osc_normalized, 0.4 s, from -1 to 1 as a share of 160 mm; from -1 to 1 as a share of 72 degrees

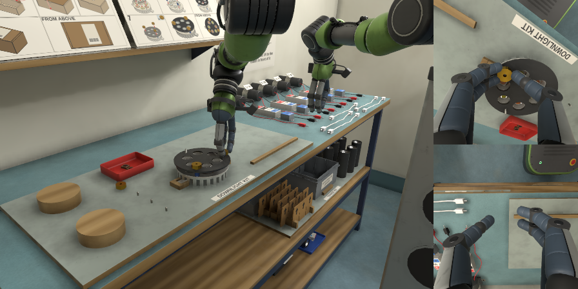R 302 -427 132, -1 0 -100, -8 100 0, 36, tips 0 -27 146, 12 26 147, -12 26 147. L 391 -57 77, 0 -3 -100, -41 91 -3, 15, tips 0 17 145, 12 -14 146, -12 -15 146. Base. Camera -129 582 425, 60 -71 -38, -76 -65 0

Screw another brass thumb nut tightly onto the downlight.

[0.000, 0.000, 0.000, 0.000, 0.000, 0.000, 0.42, 0.000, 0.000, 0.000, 0.000, 0.000, 0.000, 0.000, 0.000, 0.000, 0.013, -0.003, -0.001, -0.001, -0.003, -0.704, 1.00, 0.000, 0.000, 0.000, 0.000, 0.000, 0.000, 0.000, 0.000, 0.000, 0.000, 0.000, 0.000]
